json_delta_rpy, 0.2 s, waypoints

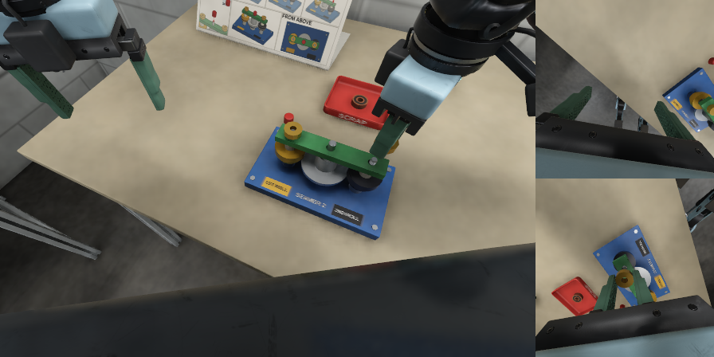R 386 -193 155, -1 -1 -100, -65 76 0, 28. L 469 165 185, 0 0 -100, 0 -100 0, 110. Camera 201 -8 408, 50 -6 -86, -13 -99 0

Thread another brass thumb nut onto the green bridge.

{"right": {"position": {"x": 1.0, "y": 0.4, "z": -12.2}, "rotation": {"roll": 0.0, "pitch": 0.0, "yaw": -0.1}, "grip": 0.16}, "left": {"position": {"x": 0.0, "y": -0.2, "z": 0.1}}}
